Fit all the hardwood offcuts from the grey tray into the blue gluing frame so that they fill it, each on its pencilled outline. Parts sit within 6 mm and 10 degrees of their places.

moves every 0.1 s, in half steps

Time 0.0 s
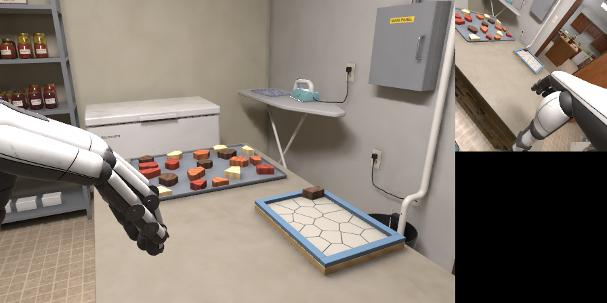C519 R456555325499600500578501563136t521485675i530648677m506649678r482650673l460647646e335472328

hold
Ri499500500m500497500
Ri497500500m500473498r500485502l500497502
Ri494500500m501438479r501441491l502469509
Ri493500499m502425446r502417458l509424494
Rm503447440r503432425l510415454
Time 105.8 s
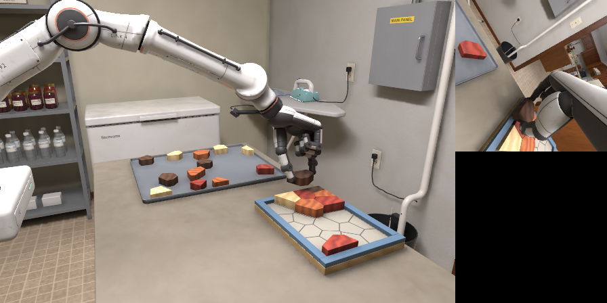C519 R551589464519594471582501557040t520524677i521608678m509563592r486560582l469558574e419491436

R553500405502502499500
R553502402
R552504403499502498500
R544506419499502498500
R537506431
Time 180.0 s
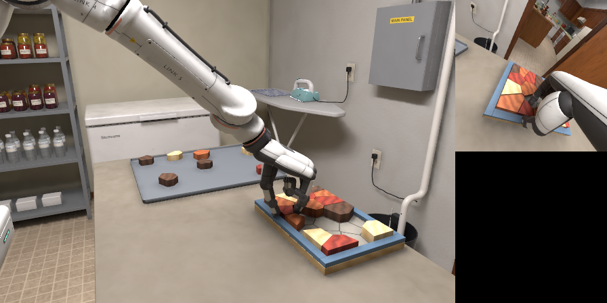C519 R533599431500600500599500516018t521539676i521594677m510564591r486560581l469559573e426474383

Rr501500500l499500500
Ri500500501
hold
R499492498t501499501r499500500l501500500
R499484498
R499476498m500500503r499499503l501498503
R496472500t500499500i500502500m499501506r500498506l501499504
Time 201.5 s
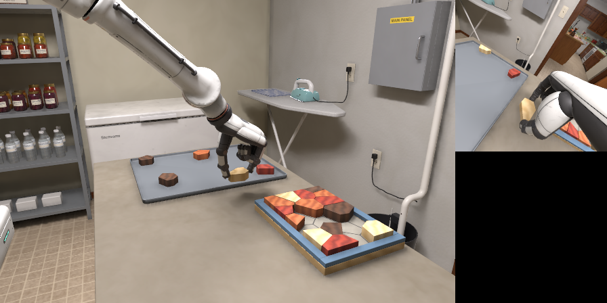C519 R506589469492599515589501546036t521528677i521607678m509564591r485560582l469559574e414468390

R563496408
R566496404
R562498406500502500500
R564498405
R563500408
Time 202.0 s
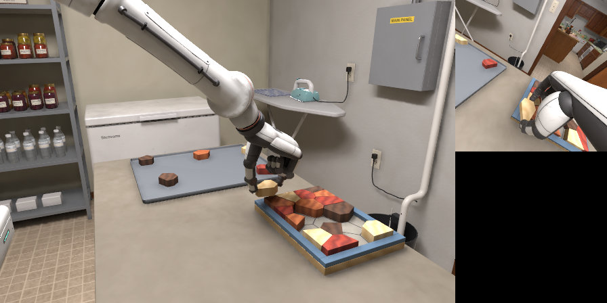C519 R524589444491598515589501545036t521528677i521607678m509564591r485560582l469559574e422469380

R563502408499502498500
R562504406
R563504408
R555506422
R546508434499502498500
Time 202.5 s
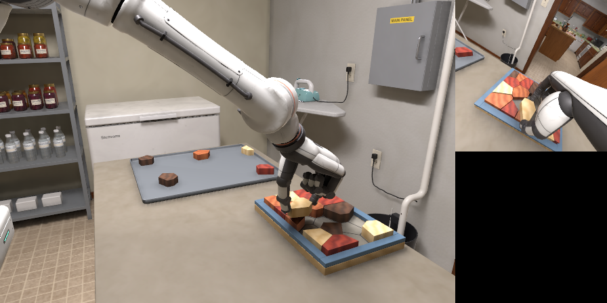C519 R541591421492599515590501544036t521528677i521607678m509564591r485560582l469559574e431475371

R531506453
R519502469
R508498486
hold
hold
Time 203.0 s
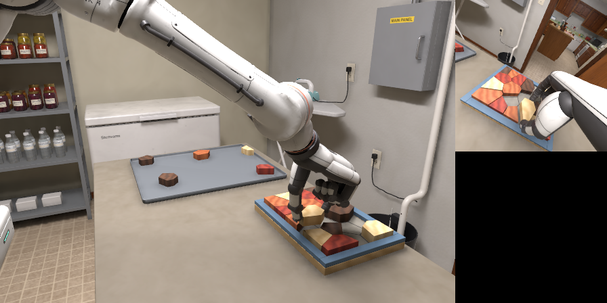C519 R545592416492599515590500544036t521528677i521607678m509564591r485560582l469559574e434477368

R497498499
hold
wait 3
R497498499501500502500
hold
R499502498503498501500
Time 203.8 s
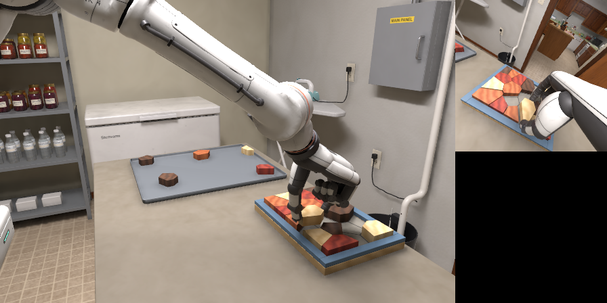C519 R545592416492599515590501544036t521528677i521607678m509564591r485560582l469559574e434477368

R498506501
R498510501
R498508501502500499500
R497510499
R498512496
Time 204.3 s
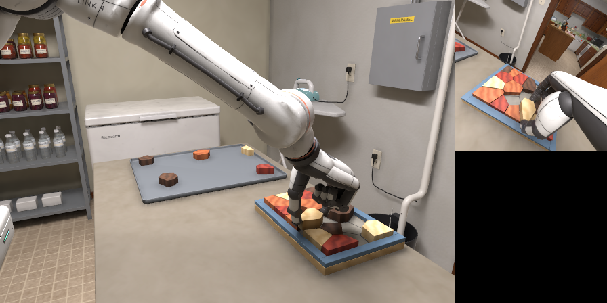C519 R545594416492598516589500545036t521528677i521607678m509564591r485560582l469559574e435479368

R499514498
R499514498
R497510499
R497506499
R497504499
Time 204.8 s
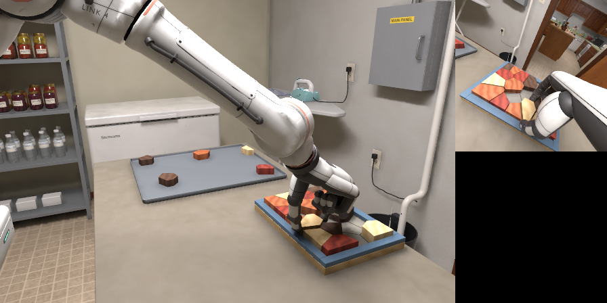C519 R544598416492598516590500545036t521528677i521607678m509564591r485560582l469559574e436480368

hold
R499500498
hold
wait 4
R496498502
hold
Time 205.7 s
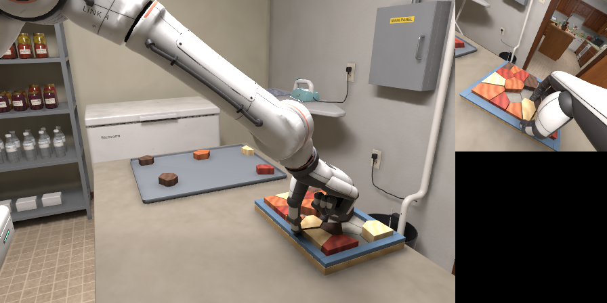C519 R544599416492598516590500545036t521528677i521607678m509564591r485560582l469559574e437480368

hold
hold
Rt500503500i501497500
Rt499500500i500499500
Rt500499500i500501500
Rt500498500i500502500
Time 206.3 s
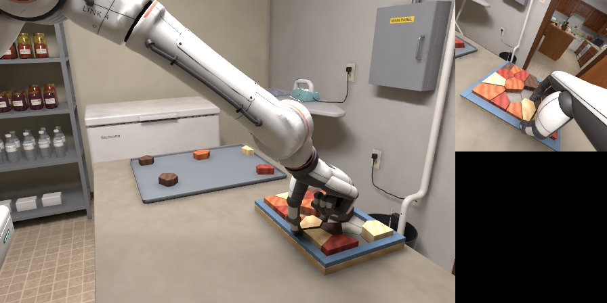C519 R544599416492598516590500545038t521527677i521608678m509564591r485560582l469559574e436480368

Rt500498500i500502500
hold
Ri500499500
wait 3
R497492499
R497486499r501500500l499500500
R497476499
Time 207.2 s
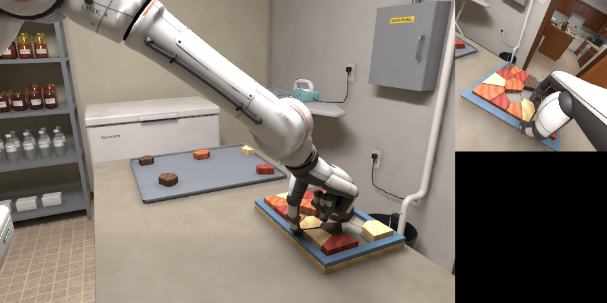C519 R544598416492598516590500545039t521525677i521608678m509564591r485560582l469559574e436480368

R497470499t500498500m500499506r501497504l500499502
R497466499t500499500m500500508r500496505l501497507
R499468498m500500509r499498509l501499505
R499474498m500499507l500501504
R497482499m500499505r500501505l501500502
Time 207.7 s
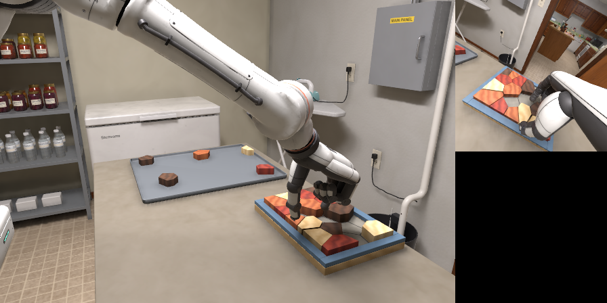C519 R544590416492598516590500545040t521524677i521608678m509563602r486557590l469558580e433476368

Rm500499503r500500503l501500502
Rm500500502r500500502
Rl500499502
R499498498
hold
Rl501499501 B500504500
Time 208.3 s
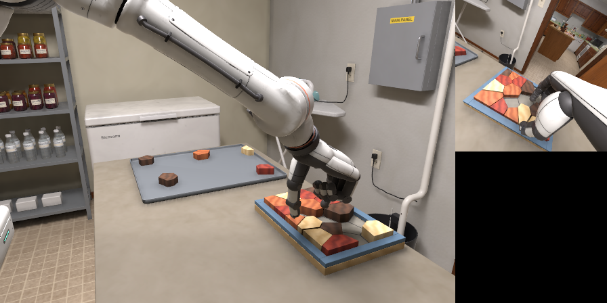C519 R544589416492598516590500545039t521524677i521608678m509562605r486557593l469556583e433476368

B500512500
B500521500
B500529500
B501536499
B501543499
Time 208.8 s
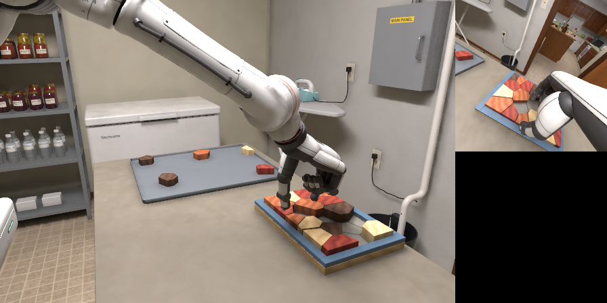C519 R540589427492598517590500544039t521524677i521608678m509562605r486557594l470555584e428476379

R498498501 B500550500
B500556500
B501560500
B501565499
B500567499
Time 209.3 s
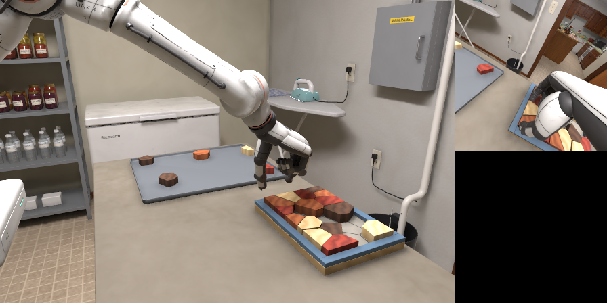C519 R528589456492598517590500544039t521524677i521608678m509562605r486557594l470555584e417476408

B500568500
B501571500
B501570500
B501569499
B501567499
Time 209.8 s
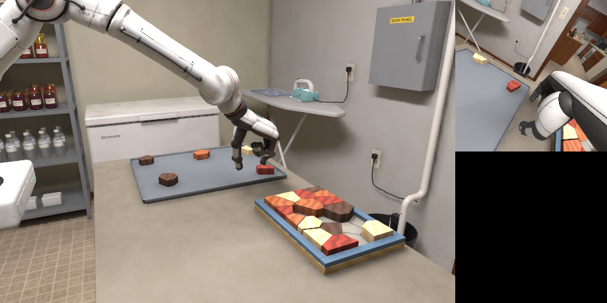C519 R514589491492598516590500544039t521524677i521608678m509562605r486557594l470555584e403476443

B501563500
B500560500
B500554500
B500550499
B501544499
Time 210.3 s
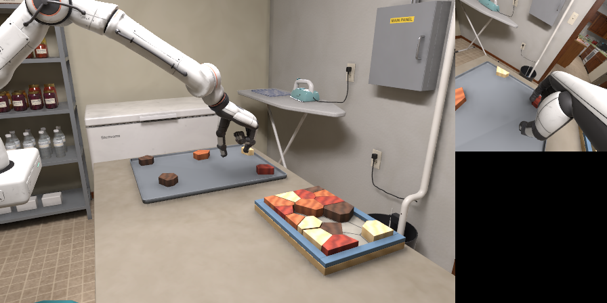C519 R503589517492598516590500544039t521524677i521608678m509562605r486557594l470555584e391476472

B501535500
B500527500
B500519500
B500511500
hold
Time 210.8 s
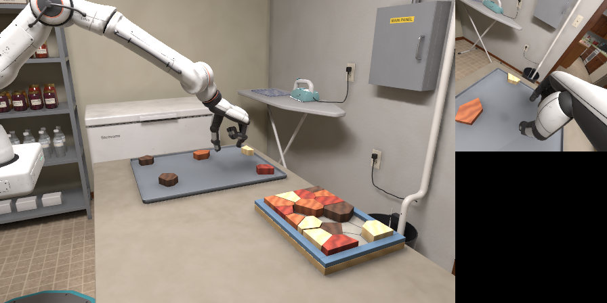C519 R497589532492598516590500544039t521524677i521608678m509562605r486557594l470555584e386476484

hold
hold
hold
hold
R505500513496498497500t500506500i500495500
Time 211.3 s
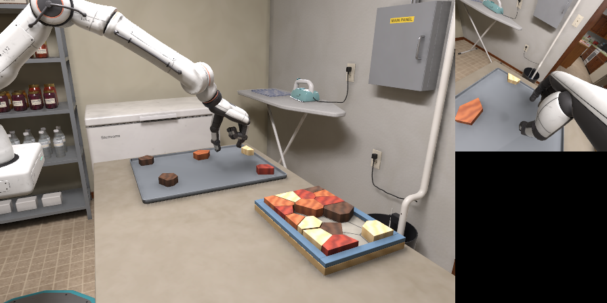C519 R498589532492598516590500544039t521525677i521608678m509562605r486557594l470555584e386476484

R513504532493498495500t500512500i500490500
R520508553488496495500t500513500i500488500
R525510566484496493500t500502499i500498499
R532508578483494489500t501505499i501494499m500500498r500501498l501500498
R534506586480494488500i500495500m499500500r500500501l500500501
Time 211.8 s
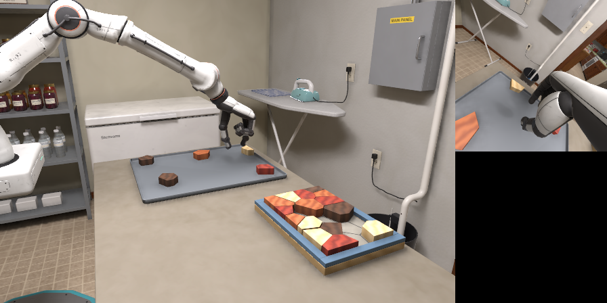C519 R505592548497600503588501548021t521537676i522596677m509562604r486557593l470556583e390484494

R536508590479494487500t500503500i499498500m500500501r500500501l500500501
R535512588481494486500t500498500i499501500r500500501
R532516578483494486500t500502500i500497500m500500499r500500499l501500499
R526516563487496489500t500501500i500499500m499500500r500500499l501500500
R518514545491498491500i500499500
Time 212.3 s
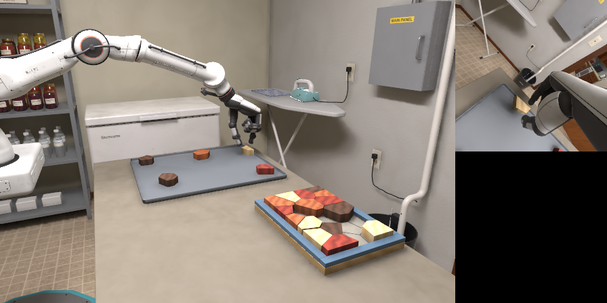C519 R514596568506599486585502552017t522540676i522594678m509562605r486557593l470555584e395502508

R511508528494498494500t500505499i500495499m500500498r500501497l500500498
R505504513497498495500t500499500i500499500m501500500r500500501l500500501
Rt500503499i500496499m500500499r500500499l500500499
Rt499498501i499501501m500500502r500500502l500500501
Rt500501500i500499500m500500501r500500499
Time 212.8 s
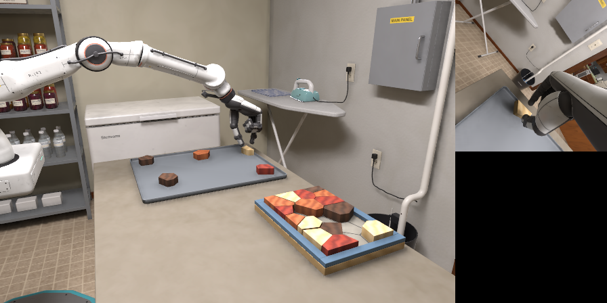C519 R516597571509598484585501553015t521541676i522593678m509561605r486557593l470555584e396507511

Rt500504499i500496499m500500496r500501496l501501497
Rt500499500i500501500m500501501r500500501l501500501
R499500498i499502501
R499504498i499503501
R499510498
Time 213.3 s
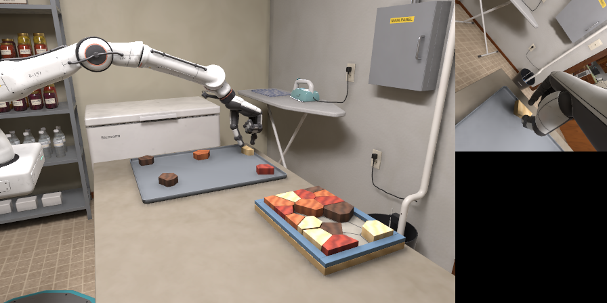C519 R516598571509598484585501553016t521540676i521593678m509562605r486557594l470555585e396507511

R499516498
R497516499
R497514499
R499508498
R498502496
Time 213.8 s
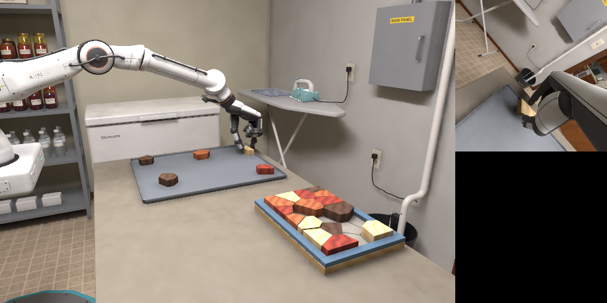C519 R516602571509598484585501553017t521540676i521593678m509562605r486557594l470555585e396509512

R494498494
R489496492
R483498489
R479498487
R482496487
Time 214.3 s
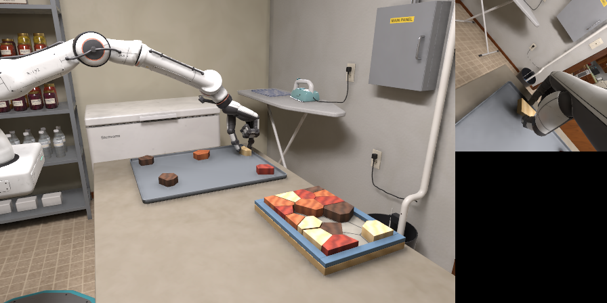C519 R512602569509598485585500553017t521540676i521593678m509562605r486557594l470555585e395504510

R485496490i501500500m499500500
hold
R499498498
hold
hold
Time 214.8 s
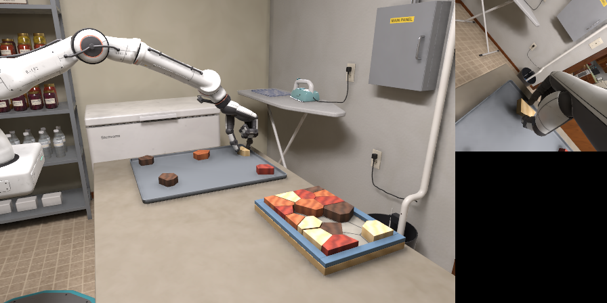C519 R511602568509598484585501553017t521540676i523593678m508562606r486557594l470555585e394502510

hold
R500500500500496500500
R501502502500494500500
R500506500
R499504498
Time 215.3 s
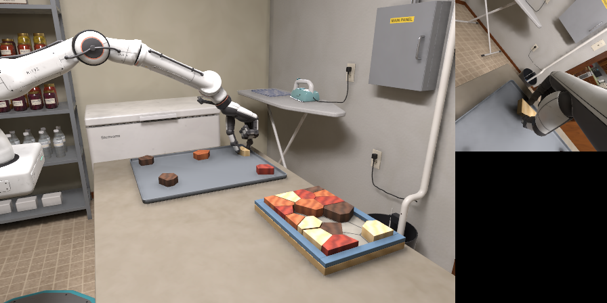C519 R512603568509598484583501555017t521540676i523593678m508562606r486557594l470555585e395503510

R499502498
hold
hold
Rt500502501i500497500
Rt500504501i500495500
Rt500505500i500495500
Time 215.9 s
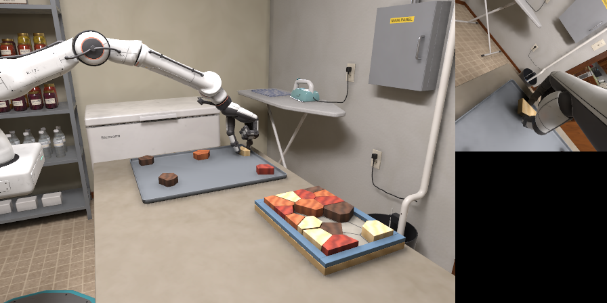C519 R512604568509598485583501555014t521541677i523591679m508562605r486557594l470555585e395503510

Rt500503500
Rt500505499i500495499m500500499r500500499l500500499
Rt501507498i500493498m501499495r500500496l500500496
Rl501500496
Rt501508498i501492498m500500495r500500496l501501496
Ri501492498m500500495r500500496l501501496
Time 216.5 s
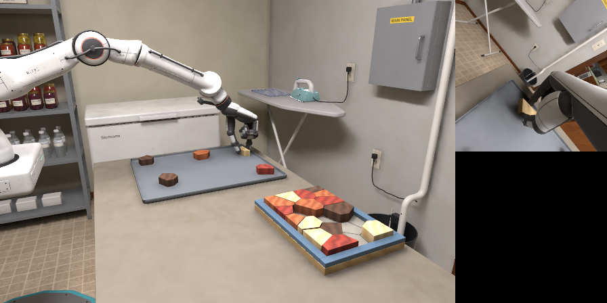C519 R512604568509598485583501555011t521543677i522589678m509561601r486557590l470556581e395503510

Rr500500496
Rm500500496r500501496l500501497
Rm500500496r499501496l500501497
hold
Rt500508498m500501497r499502498l500501498
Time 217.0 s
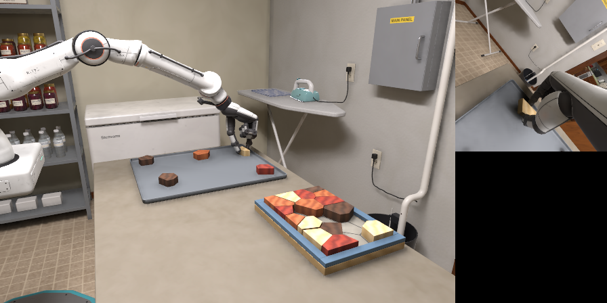C519 R512604568509598485583501555012t521543677i522589678m509562594r486558584l470558576e395503510

R497488499
R496478497
R498462496
R499450498
R499444498
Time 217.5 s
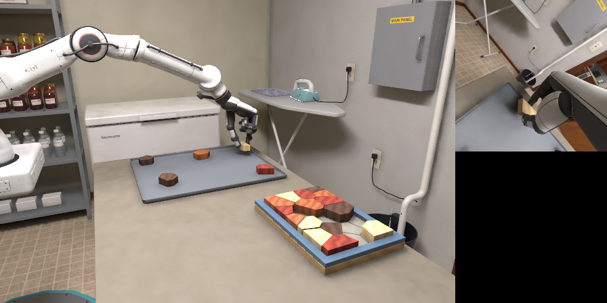C519 R512596568509598485584500555012t521543677i522589678m509563592r486559582l469558575e393499509

R497448499
R499458498
R499472498
R498486496
R498494496
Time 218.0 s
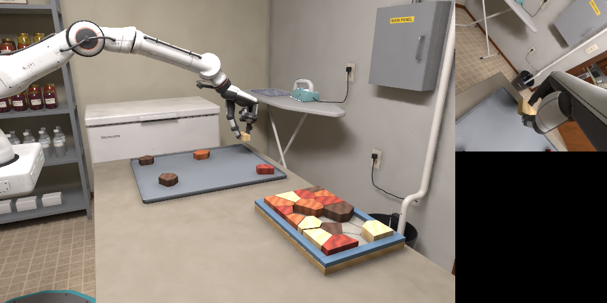C519 R512587568509598485583501555012t521543677i522589678m509563592r486559582l469558575e392496509

hold
hold
B500498500
B500493500
B500485500
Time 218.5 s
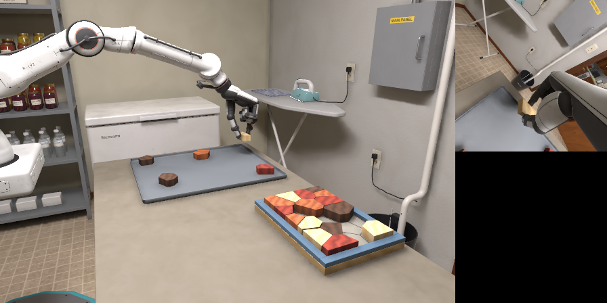C519 R512587567509598484583501555012t521543677i522589678m509563592r486559582l469558575e392496507

B500476500
B500467500
B500461500
B500455500
B500448500
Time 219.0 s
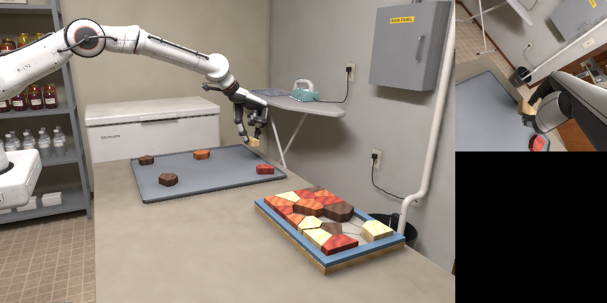C519 R520588547509598484583501555012t521543677i522589678m509563592r486559582l469558575e399496490

B499443500
B499438500
B500435500
B500433500
B500431500
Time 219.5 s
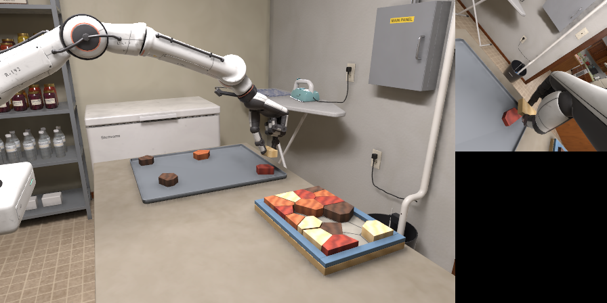C519 R533588515509598484583501555012t521543677i522589678m509563592r486559582l469558575e412496459

B500429501
B500429500
B500432500
B500433500
B500437500
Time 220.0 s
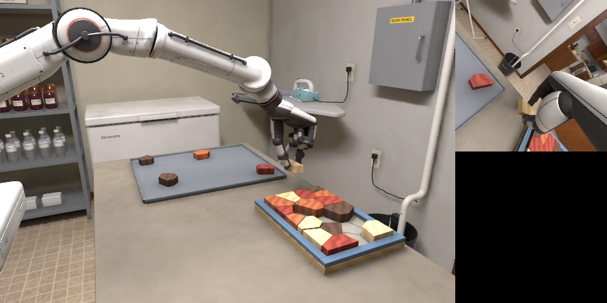C519 R547588480509598485583501555012t521543677i522589678m509563592r486559582l469558575e426496424

B499440500
B499446500
B500451500
B500458500
B500465500
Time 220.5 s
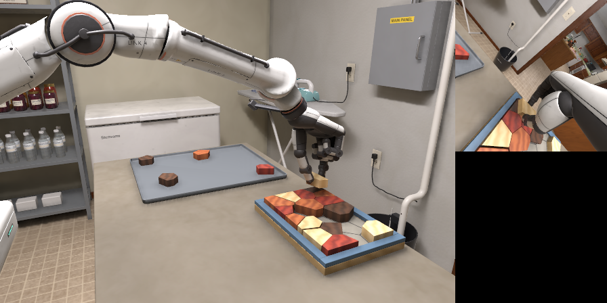C519 R557588455509598485583501555012t521543677i522589678m509563592r486559582l469558575e437496397

B500472500
B500480500
R496498502 B500488500
hold
hold
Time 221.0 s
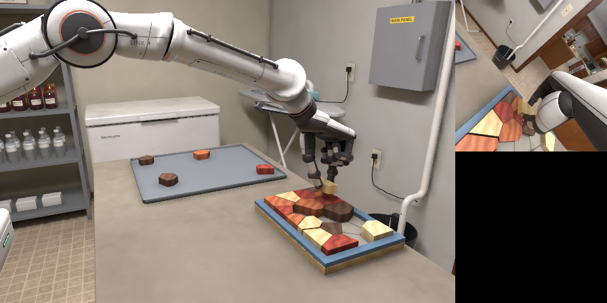C519 R560587448509598485583501555012t521543677i522589678m509563592r486559582l469558575e441496388

R509500484
R526504460500502500500
R542510436500504500500
R551512424501506497500
R551512424
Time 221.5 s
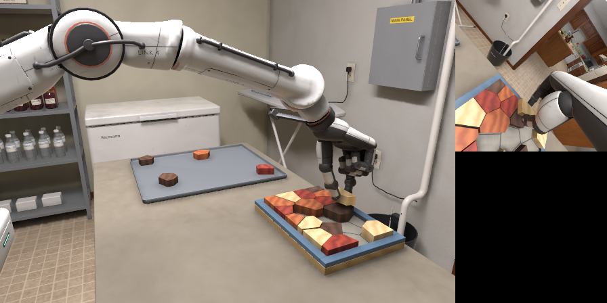C519 R570590435509598484585500553012t521543677i522589678m509563592r486559582l469558575e445500384

R548508430500504500500
R536506446500504500500
R522504465
R509500484
hold
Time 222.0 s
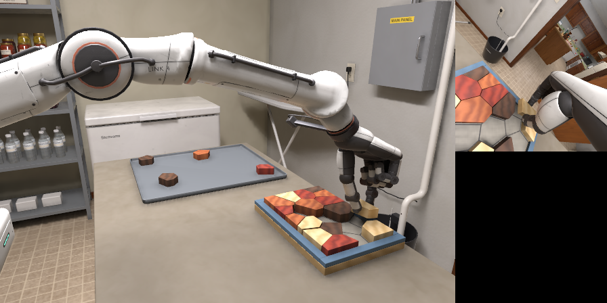C519 R577592425508598484586501551012t521543677i522589678m509563592r486559582l469558575e450507379

hold
R497498499499500498500
hold
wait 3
R498496496
hold
